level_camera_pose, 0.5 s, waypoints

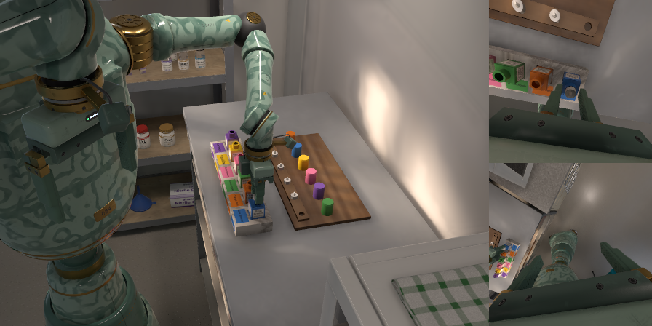R -188 379 476, 0 100 0, -54 0 -84, 110. L 33 780 941, -1 100 -1, 21 0 -98, 31. Base. Camera 879, 0 59 81, 100 0 0
R453595369500600500446500416110 L508695485499600499521500402031 B500500500

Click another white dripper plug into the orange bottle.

L512689488500600499522499402031
